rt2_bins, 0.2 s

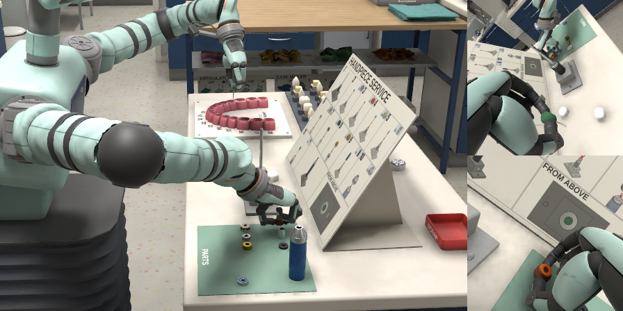R 524 -195 9, 5 22 -97, 100 0 5, 8, tips 14 25 90, 15 52 92, 6 38 54. L 455 129 185, 0 0 -100, -34 94 0, 4, tips 15 -27 90, 16 -48 92, 5 -38 54. Base. Camera 367 -1280 642, 6 91 -40, 100 -6 0

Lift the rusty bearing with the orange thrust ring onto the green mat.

0 128 128 121 128 128 128 255 128 128 128 128 128 128 128 128 128 128 128 128 128 128 128 255 128 128 128 128 128 128 128 128 128 128 128 128
